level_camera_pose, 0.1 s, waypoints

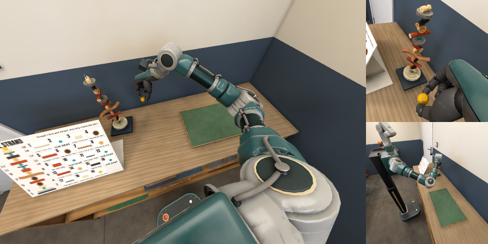R -178 383 399, -21 93 -31, -84 0 55, 8, tips 15 30 125, 15 62 125, 7 44 71, -10 40 63, -21 40 57. Base. Head -28 55. Camera 687, 0 82 57, 100 0 0
R456596350479593469416500555008t500500500i500500500m500500500r500500500l500500500 B500500500 E500500

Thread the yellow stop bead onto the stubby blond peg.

R435578354475593472425500566000t500504499i500497499 B500501500
